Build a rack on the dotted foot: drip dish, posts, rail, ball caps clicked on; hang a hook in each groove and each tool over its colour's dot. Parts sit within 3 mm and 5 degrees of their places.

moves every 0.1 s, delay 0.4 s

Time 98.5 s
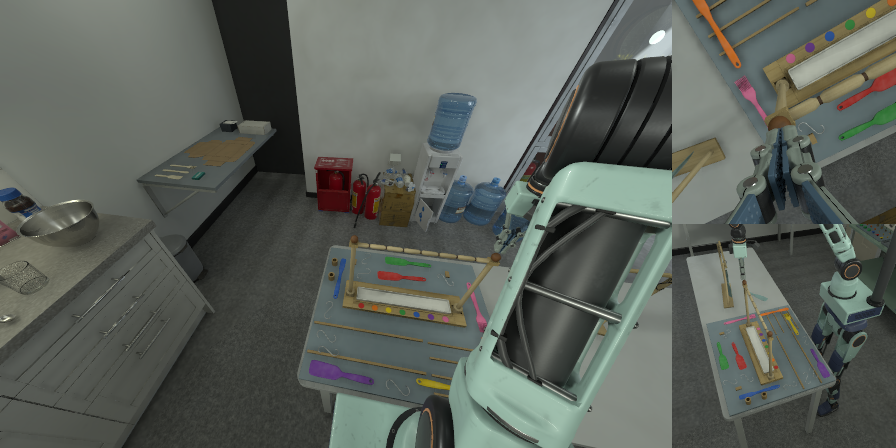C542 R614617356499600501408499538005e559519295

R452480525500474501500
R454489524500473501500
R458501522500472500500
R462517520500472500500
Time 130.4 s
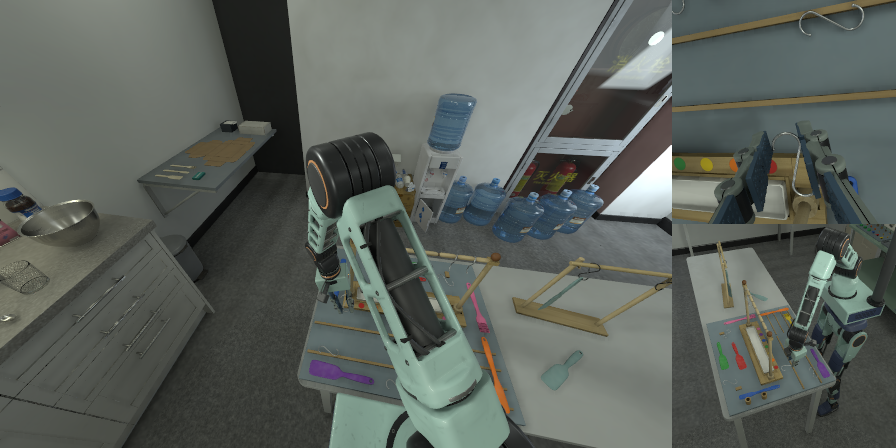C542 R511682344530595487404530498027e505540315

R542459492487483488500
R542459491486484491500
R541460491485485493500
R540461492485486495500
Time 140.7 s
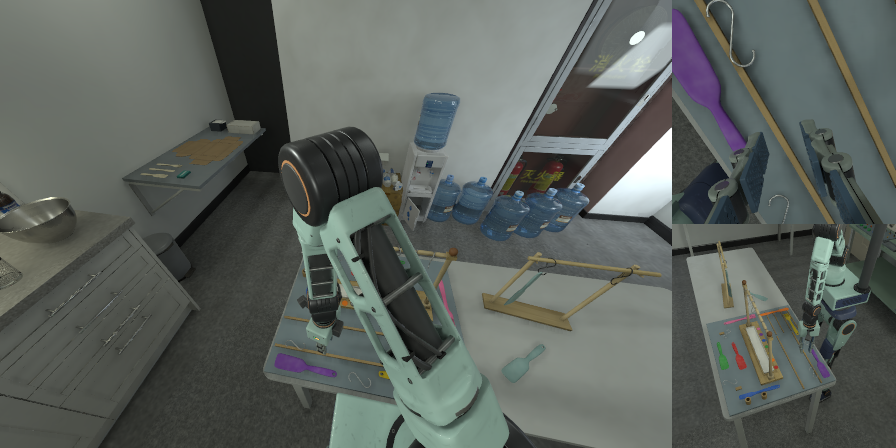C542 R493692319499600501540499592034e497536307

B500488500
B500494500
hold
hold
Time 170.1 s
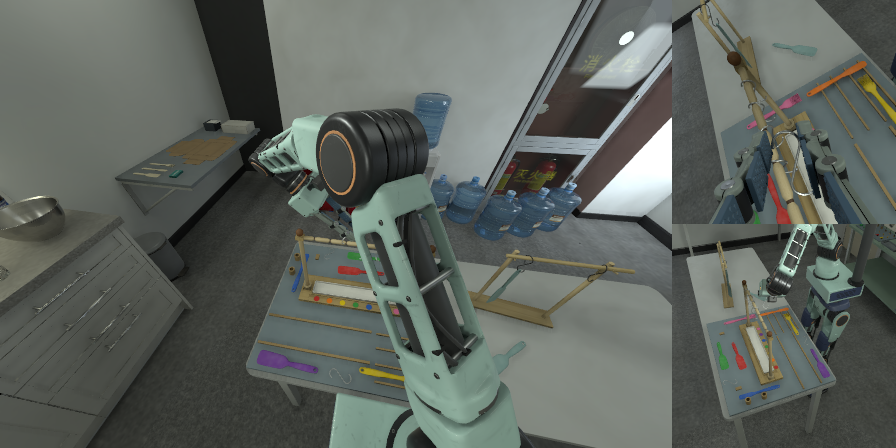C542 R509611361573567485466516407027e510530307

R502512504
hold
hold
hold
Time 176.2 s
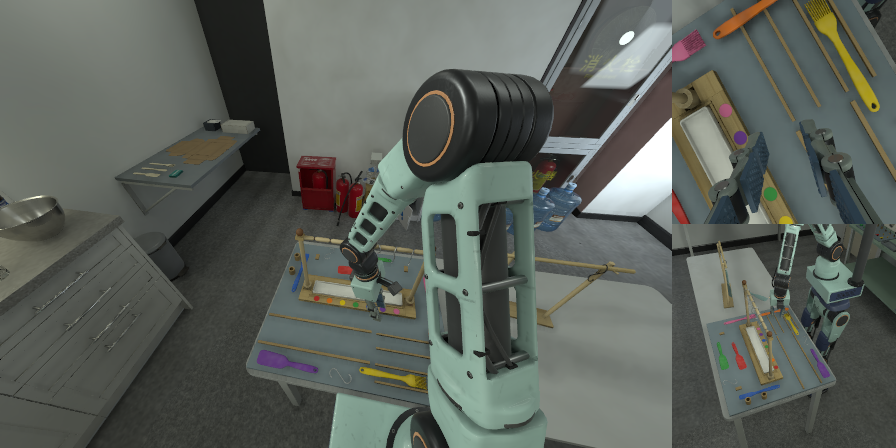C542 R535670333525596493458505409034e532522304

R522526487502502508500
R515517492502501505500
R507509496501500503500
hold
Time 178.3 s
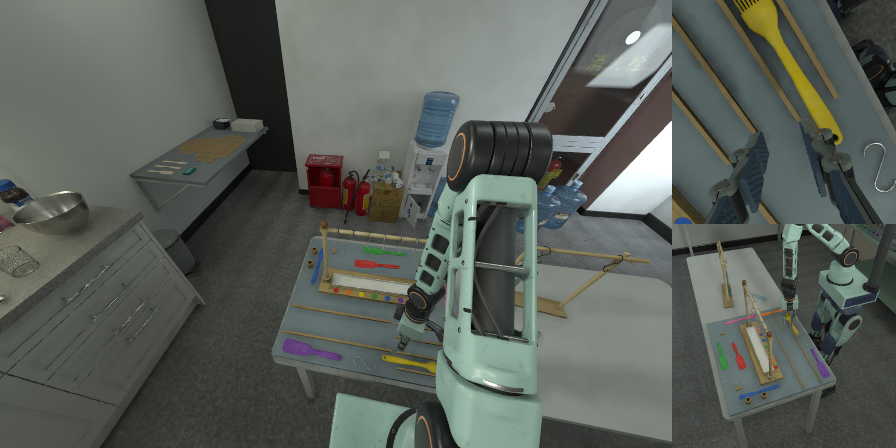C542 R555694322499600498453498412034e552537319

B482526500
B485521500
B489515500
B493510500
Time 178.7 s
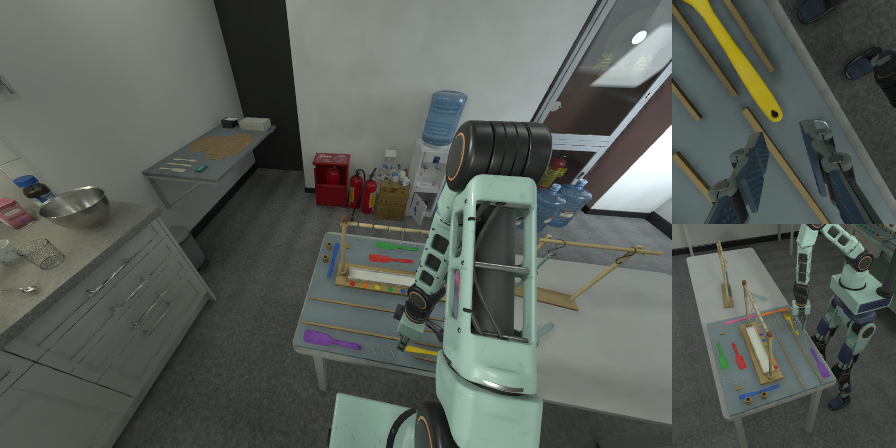C542 R555694322500600498453498412034e552537319

B497505500
hold
hold
hold
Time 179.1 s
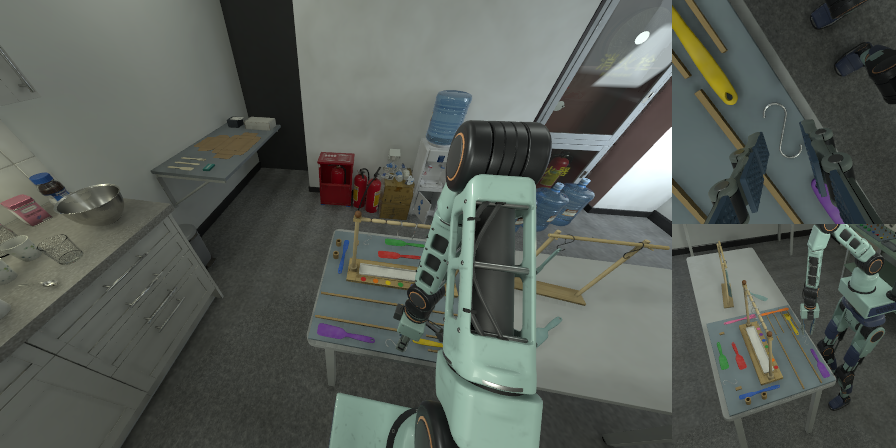C542 R555694322500600498453498412034e552537320

hold
R496512500
R494523501
R494523502
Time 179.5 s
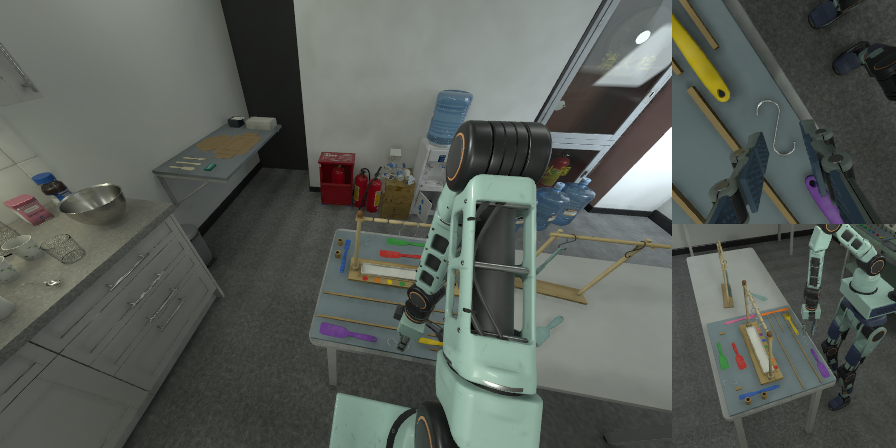C542 R555694322500600498453498412034e552537319

R496518500
R498515500
R500511500
R502501500
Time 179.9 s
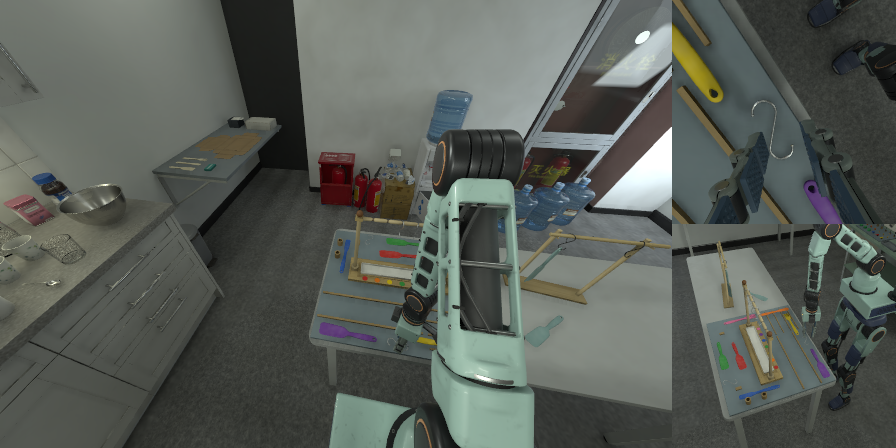C542 R553699322499600498453498412034e547542324

R505493499
R513494499
R521498498
R520501499
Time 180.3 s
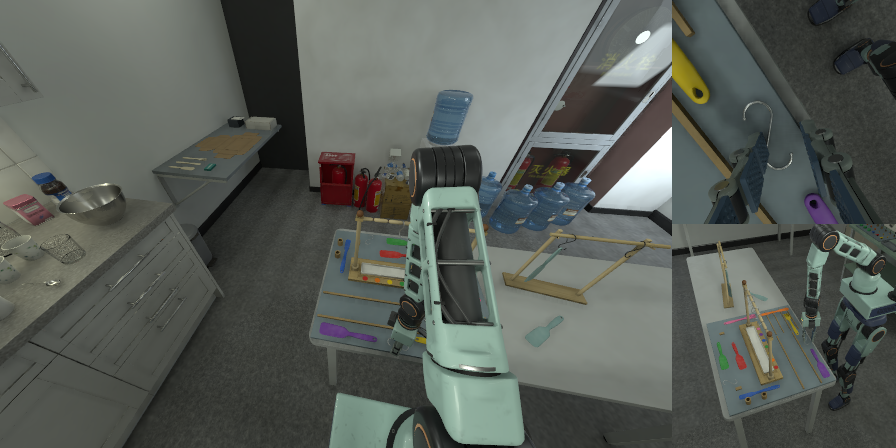C542 R552706322499600498453498412034e543549329

R513503499
R506506499
R502507500
R501508501
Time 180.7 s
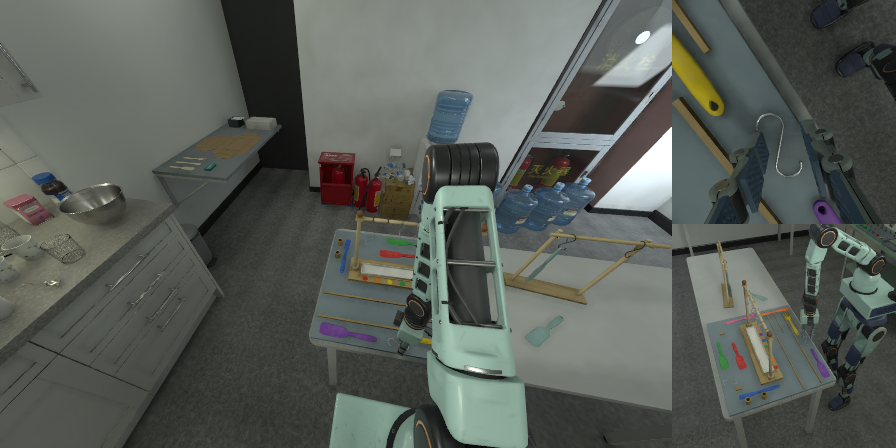C542 R558704322500600498453498412034e549547327

R500508500
hold
R499507498499501500490
R499507499499501500490
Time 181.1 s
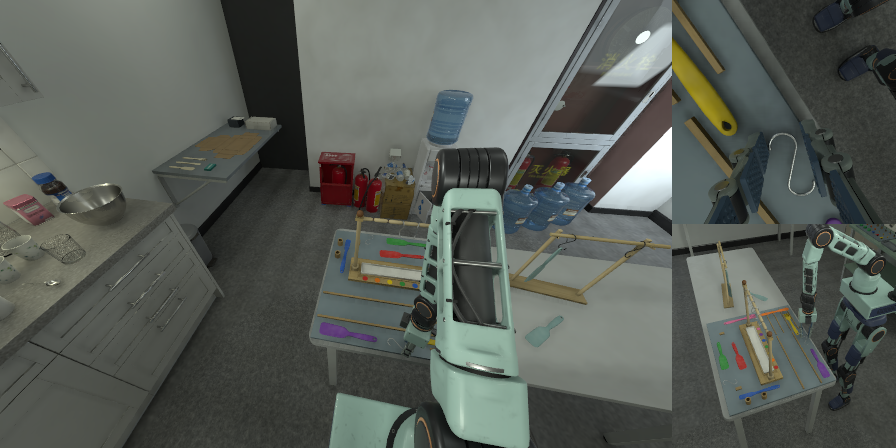C542 R561706321499600498453498412034e552550328

R499507499499500500490
R499507497
hold
hold
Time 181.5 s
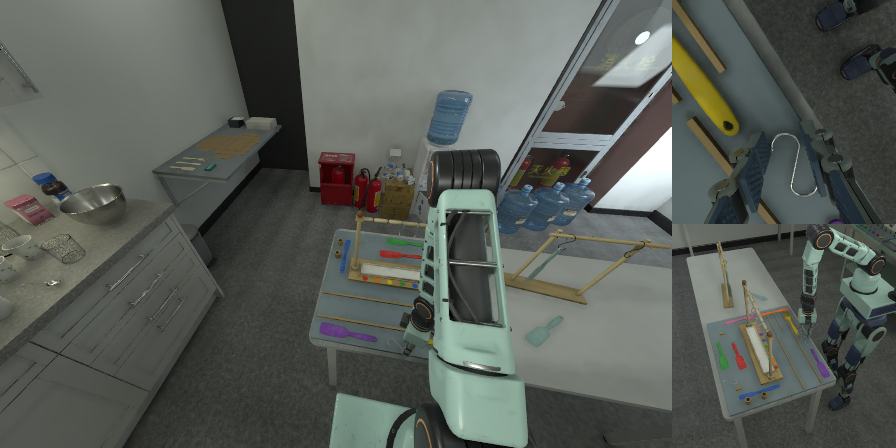C542 R562707322500600499453499412032e550550329

R499507498498500500508
hold
hold
hold
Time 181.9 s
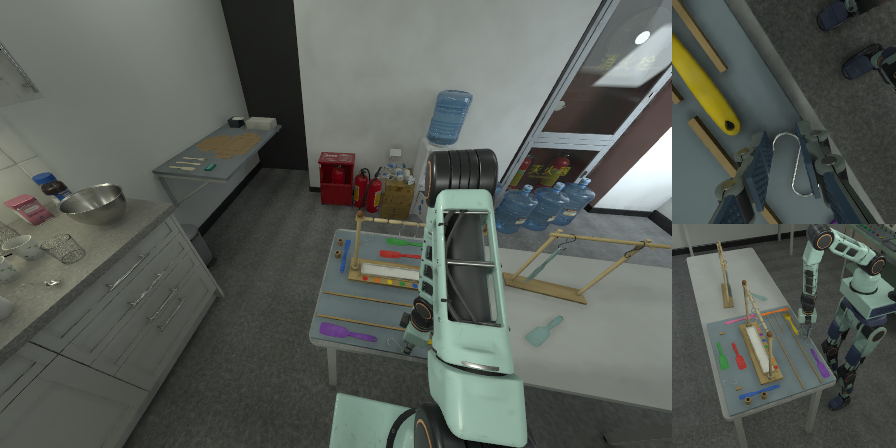C542 R562707322500600500453500412027e550550330

hold
R499494499
R498480500
R493468507499499496500
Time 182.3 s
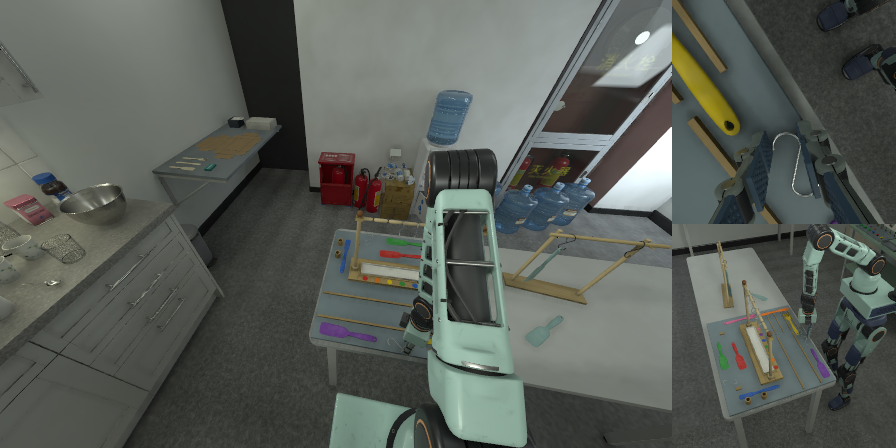C542 R562707322500600500453500412027e549550330

R487464514498499492500
R479460521497498488500
R476457527497498486500
R476456530497498484500
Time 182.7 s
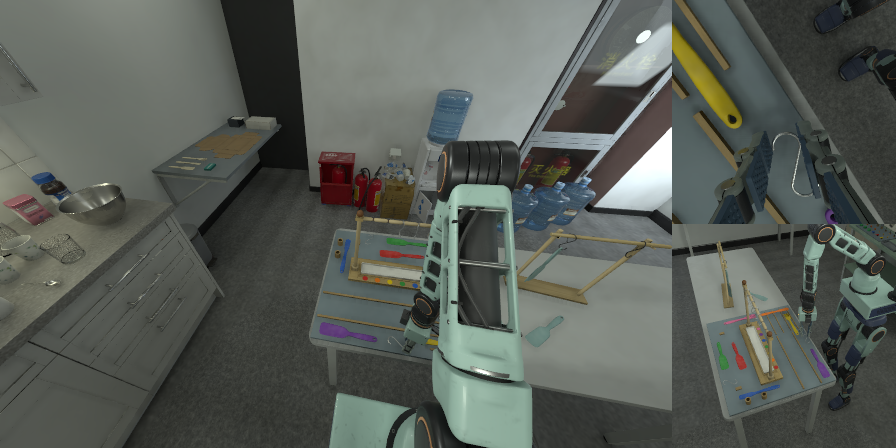C542 R561701322501600498453499412027e552545326

R477455533496497484500
R481456535496497484500
R485456538496498484500
R489458541496498484500
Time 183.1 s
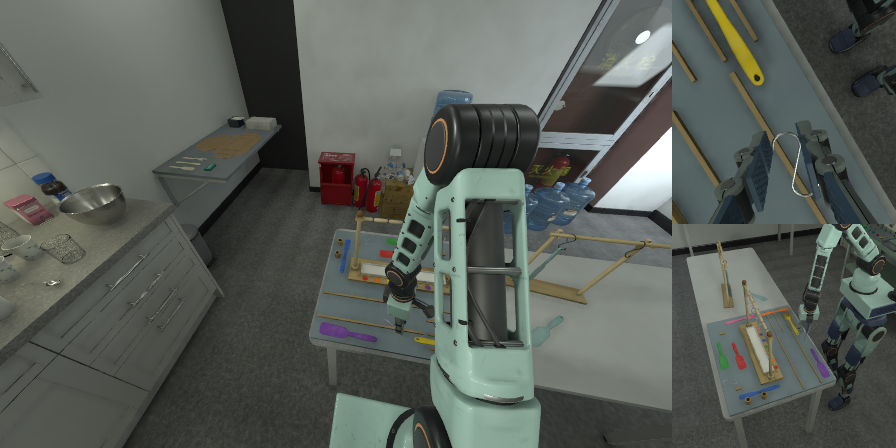C542 R552683332520598495456504410027e541531315

R492460542495498484500
R494460544496497484500
R495460544496497484500
R496459544496497484500
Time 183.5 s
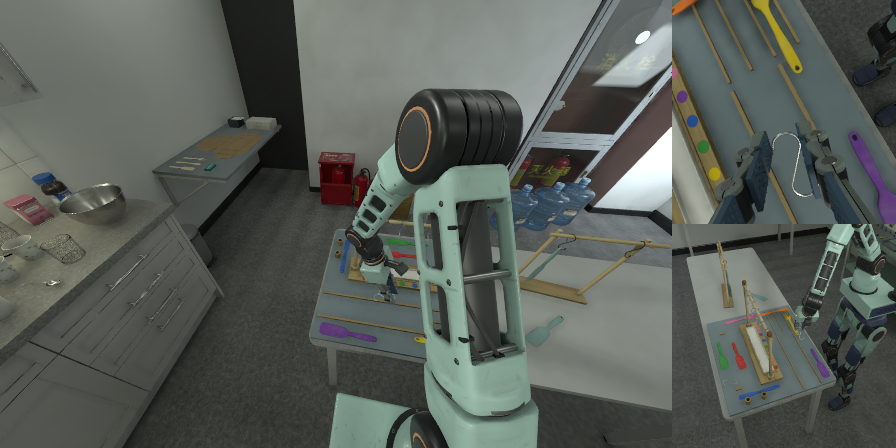C542 R545663348542590490461508408027e531526310

R496460544496498484500
R496461543496498484500
R496464540496497485500
R497472531498497488500
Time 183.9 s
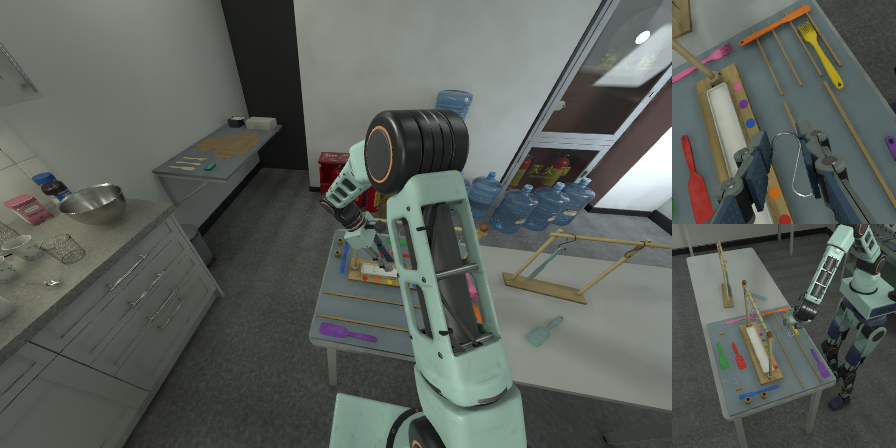C542 R542645366562577486466510406027e523532314

R499482521499498492500
R500491511499499495500
hold
hold
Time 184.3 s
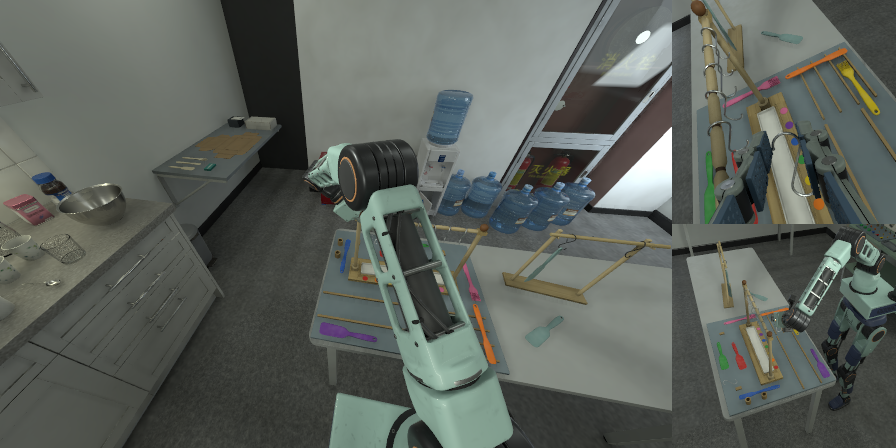C542 R540628385578560484472511405027e514547323

hold
hold
hold
R500500500
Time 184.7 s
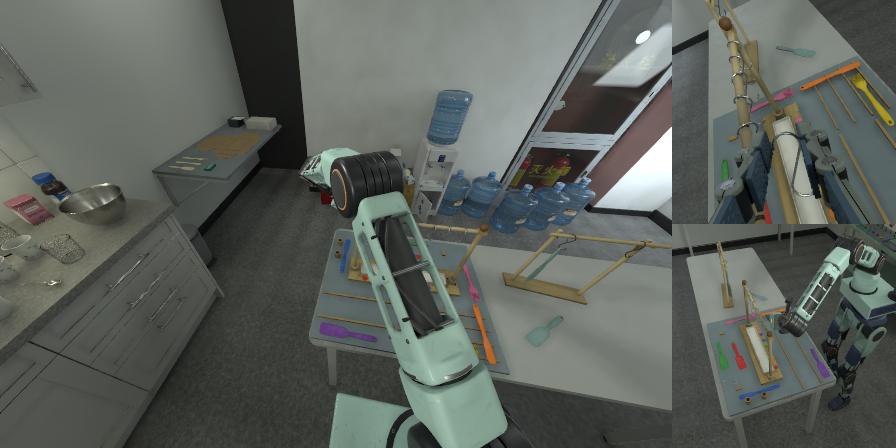C542 R540625388581556484473511404027e512550325

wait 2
R501500508500499500500
R502501515
R504502518501499500500
R504503516
R503505512
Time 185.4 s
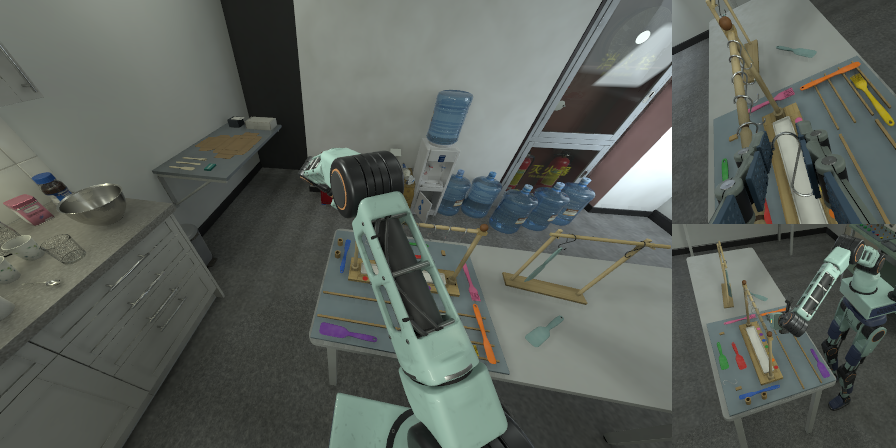C542 R540625388581557484473511404027e512550325

R502508509
R501509508
R501509507
R501508505
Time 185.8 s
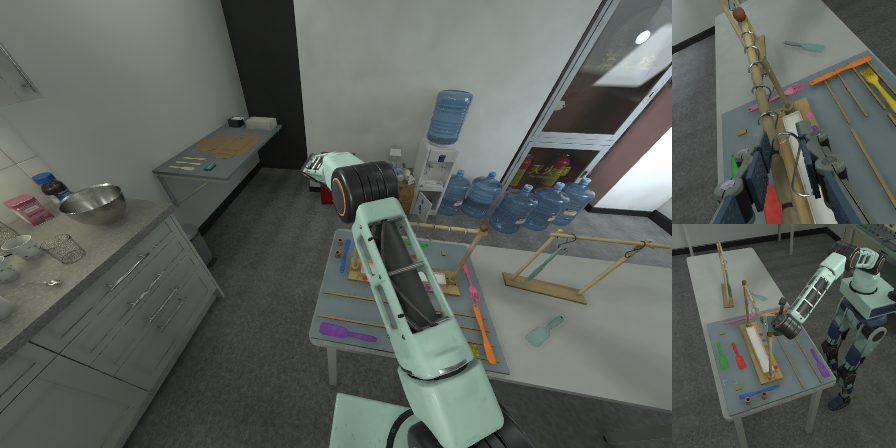C542 R541626395581557485474512404027e512556328

R500507502500500500510
R500504501
hold
hold
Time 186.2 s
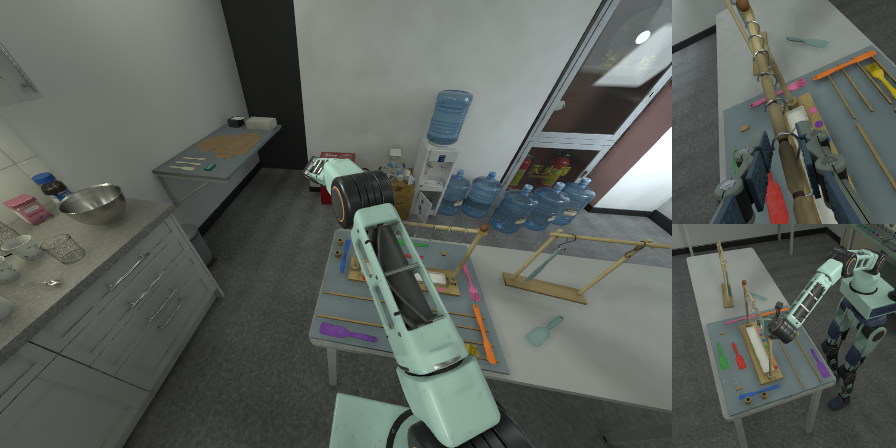C542 R542630399581557485474512404027e512561331

hold
hold
hold
hold
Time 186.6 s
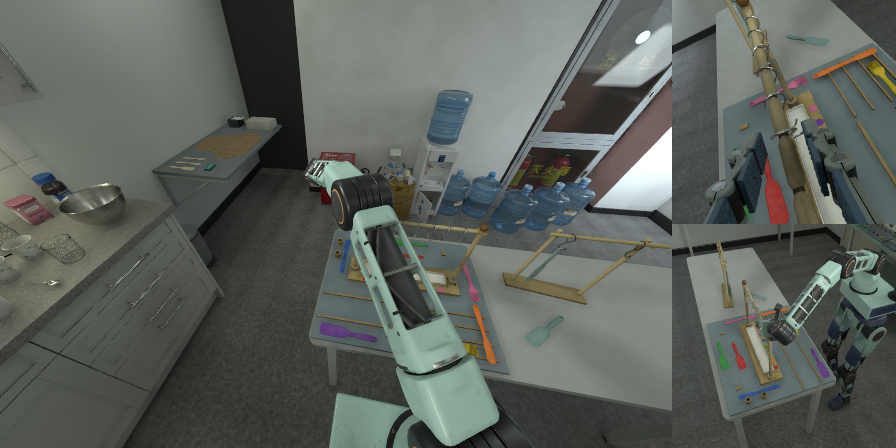C542 R542632399581557485474512404037e512563331

hold
hold
hold
hold
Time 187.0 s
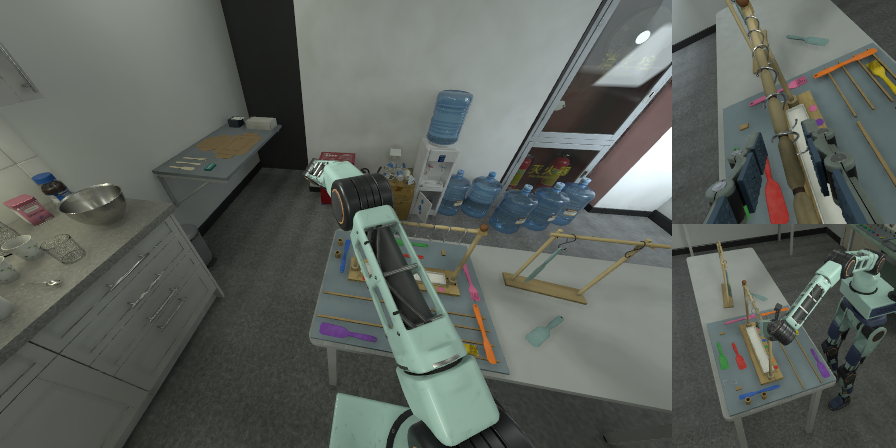C542 R542631399581557485474512404037e512563331

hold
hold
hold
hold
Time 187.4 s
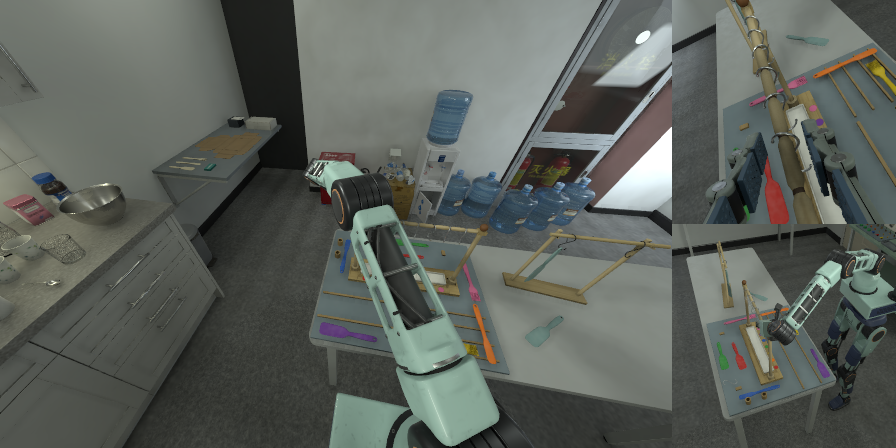C542 R542631399581557485474512404037e512563331

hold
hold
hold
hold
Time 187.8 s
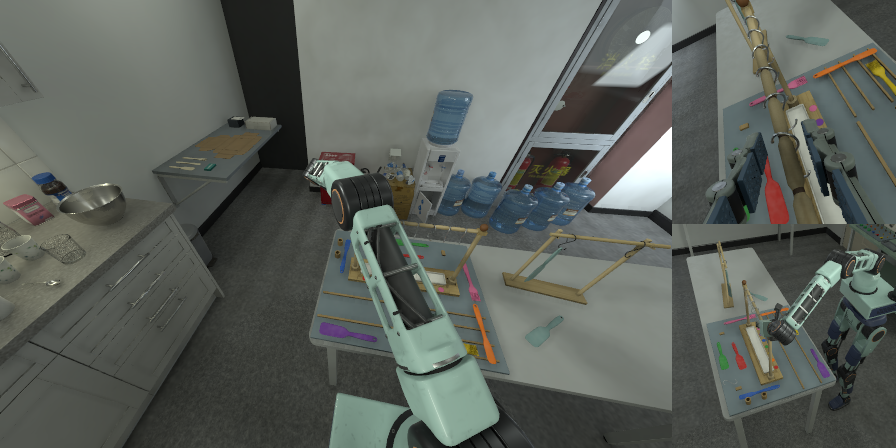C542 R542631399581557485474512404037e512563331

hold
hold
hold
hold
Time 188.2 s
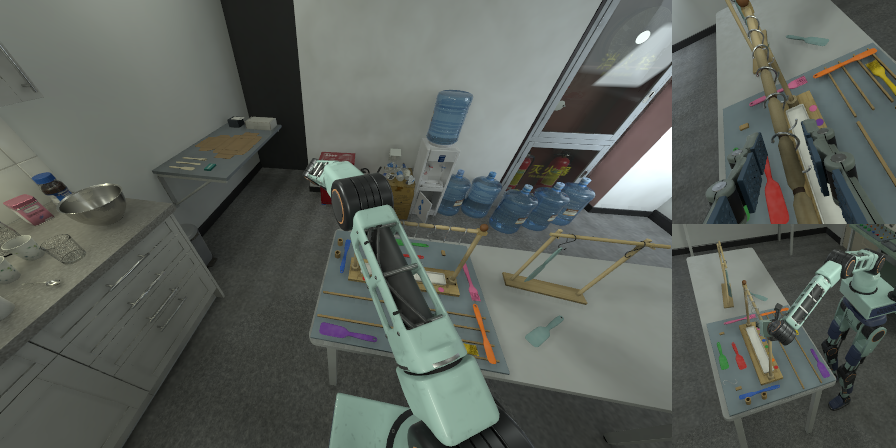C542 R542631399581557485474512404037e512563331

R491492501
R483484503
R481482503
R485485502
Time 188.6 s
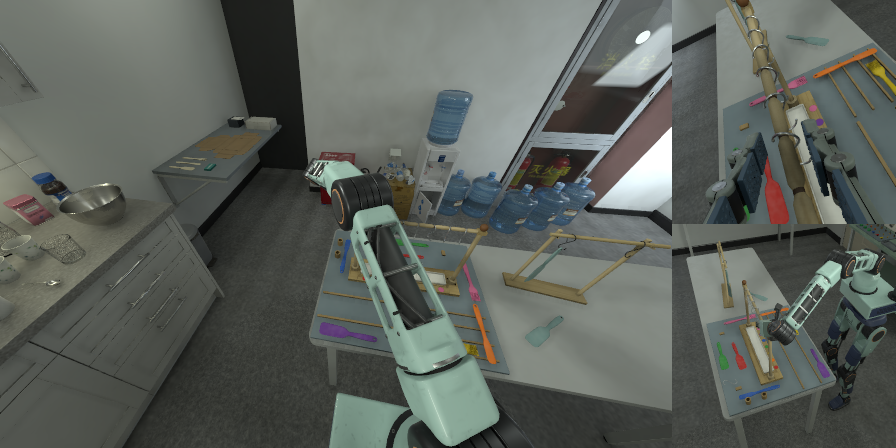C542 R542631399581557485474512404037e512563331

R491491502
hold
R501500500
hold
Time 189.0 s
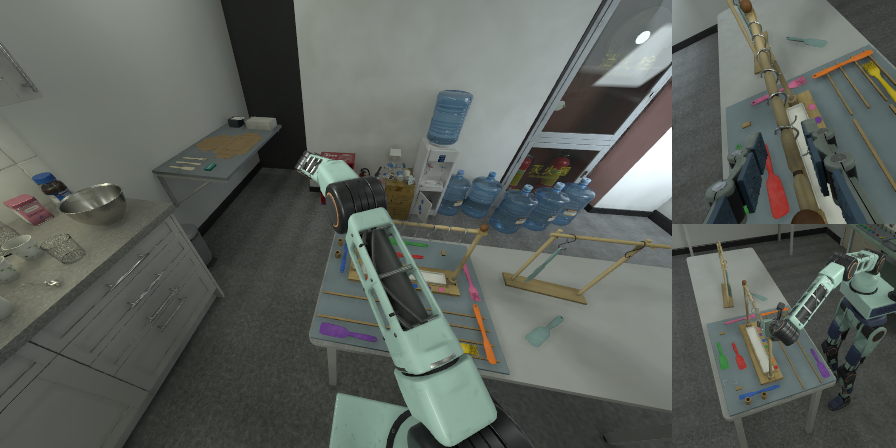C542 R535625400581557486475512404037e510564331

hold
hold
R500500499 B501500500
R499500498 B503500500
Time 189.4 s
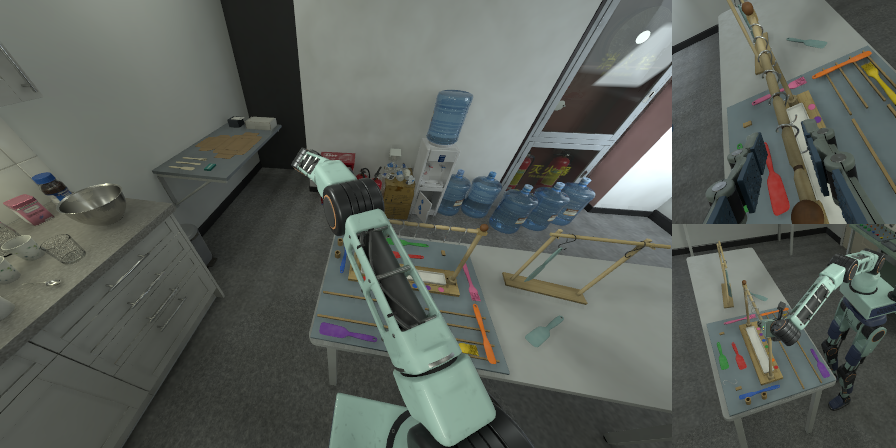C542 R534624400581557485475512404037e508565331

R499500496 B505500500
R499500494 B506500500
R498500493 B507499500
R498500491 B509499500
R498500490 B511500500
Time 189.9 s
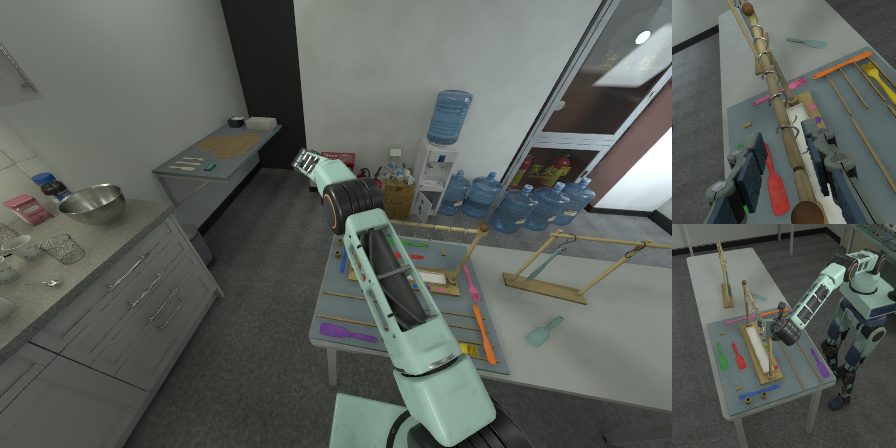C542 R534624400581557486475512404037e508565331

R497500489 B512500500
R496500487 B513500500
R497500486 B514500499
R497500486 B515500499
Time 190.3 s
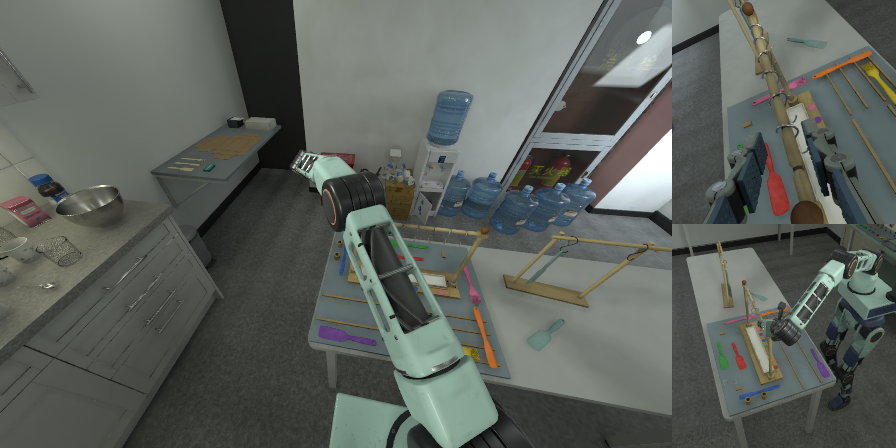C542 R533624397581557486475512404037e508560329

R497501485 B515499500
R497500484e504487493 B516499500
R497499484 B516500500
R497500486 B516500500
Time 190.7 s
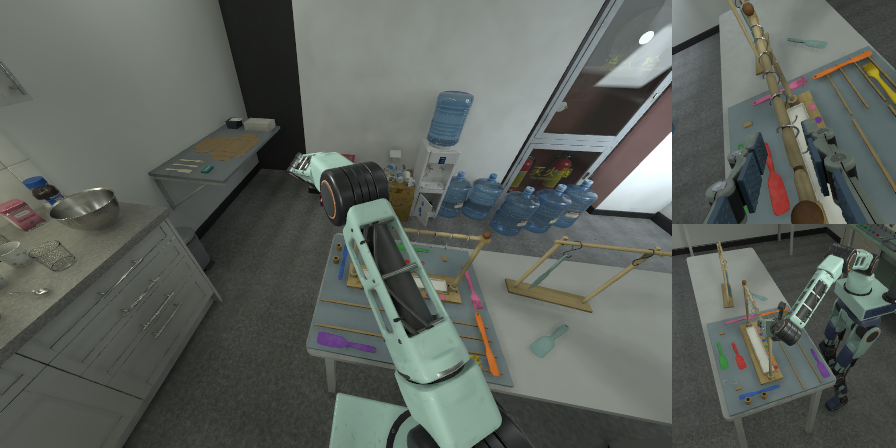C542 R532624391581556486475512404037e508554326

R496500485 B516500500
R497500484 B516500500
R497500486 B515499500
R496500487 B514499500
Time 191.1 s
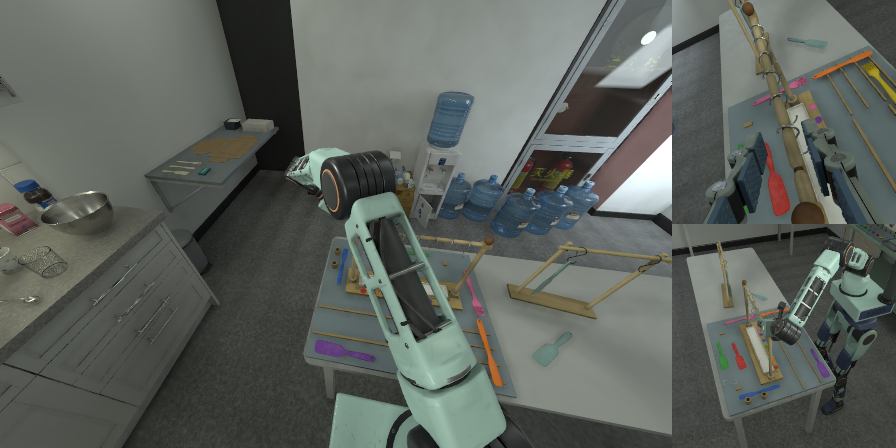C542 R530624384581557486475512404037e509548323

R497500487 B513500500
R498500488 B512500499
R498500490 B510500499
R498500491 B509500500
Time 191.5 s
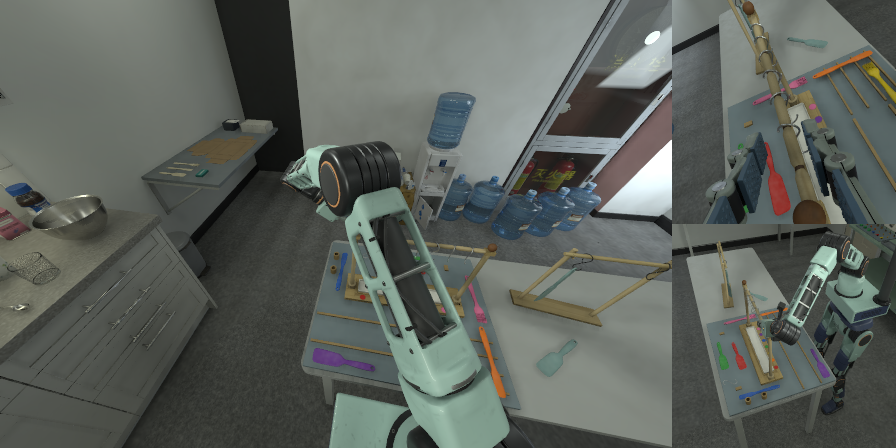C542 R529624378581556486475512404037e509544319

R498500492 B508500500
R498500495 B506500500
R500500496 B504500500
R499499497 B503500500
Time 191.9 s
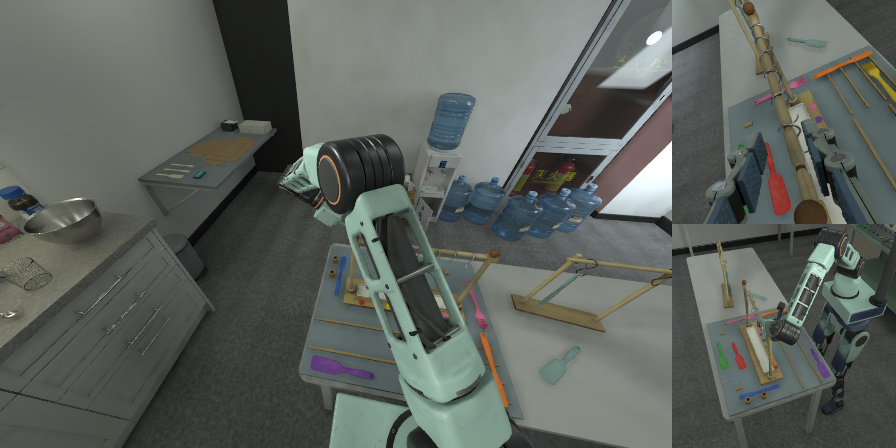C542 R528624372581556486475512404037e509540316

hold
R500500500
hold
hold
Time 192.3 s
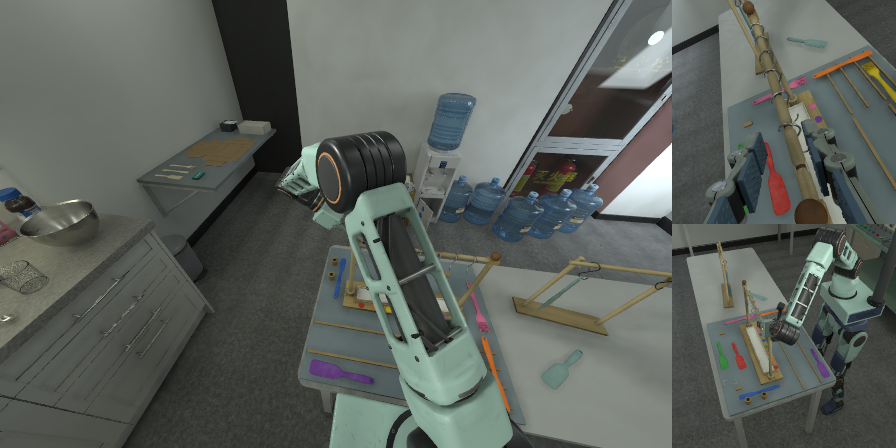C542 R528624370581556485475512404037e508539315

hold
R502493510505503499496
R504485522510507498500
R506479535516511498500
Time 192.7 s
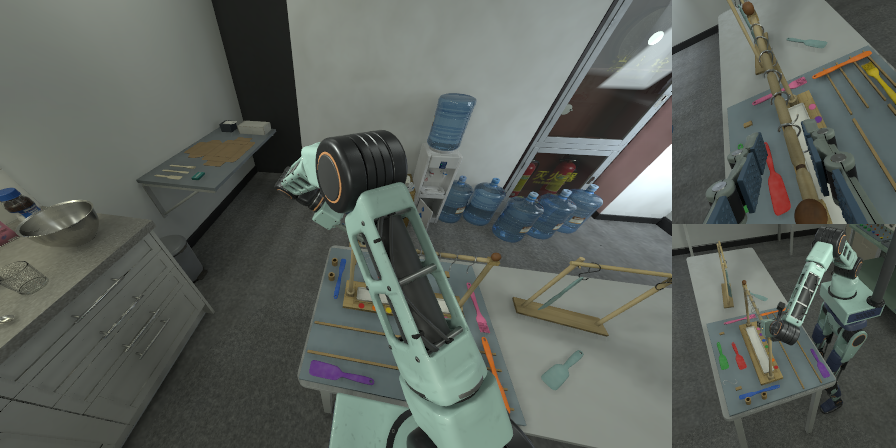C542 R527623370581556485474512404037e509539315

R508477544520515498500
R509488544523517498500
R508505539524517499500
R505526530523517501500
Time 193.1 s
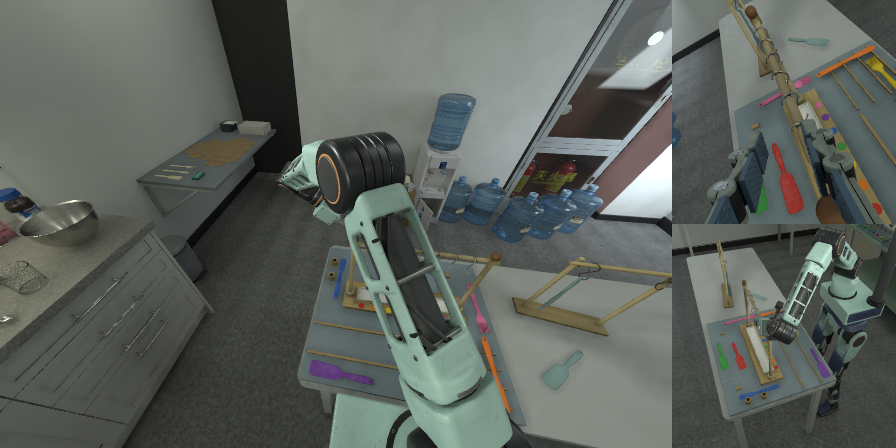C542 R528620374581556485470519407033e508540317

R504543523523518503500
R503554520523518504500
R502558518522518505500
R502557516521518507500
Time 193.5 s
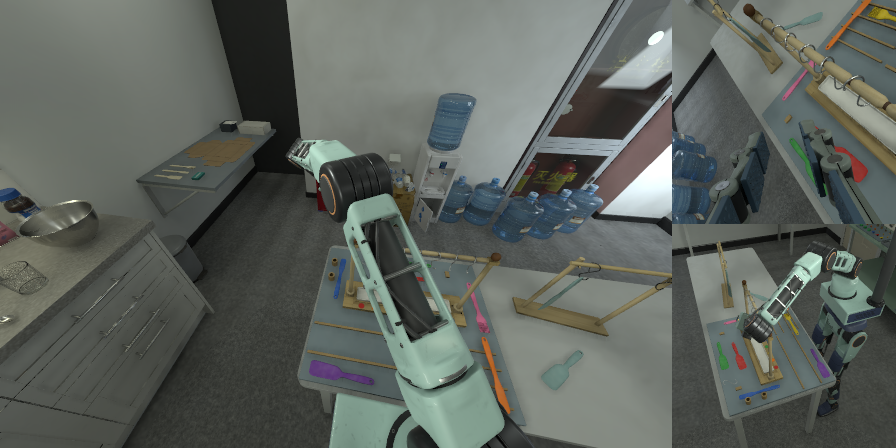C542 R531616392578560484449548428033e508552325

R503557516519519510500
R502554515517520513500
R501550514515520516500
R501547513513520518500
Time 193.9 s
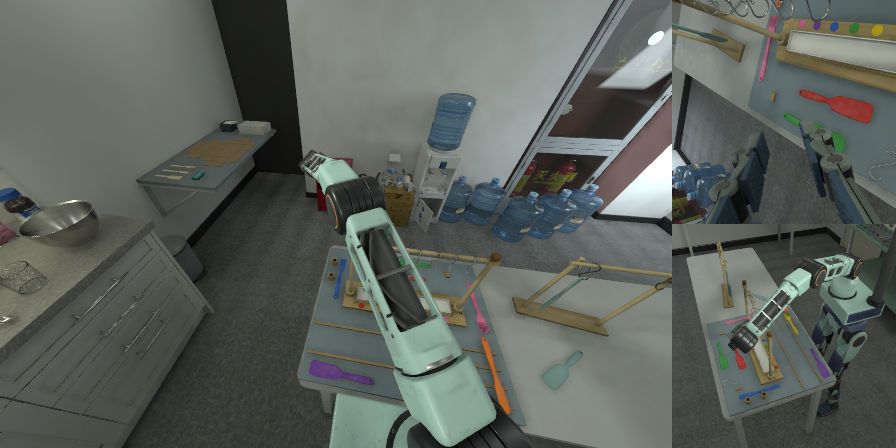C542 R533637402570569484430562465033e510567332

R501544513512520519500
R501544514512519520500
R500543513511519520500
R500541512511519520500
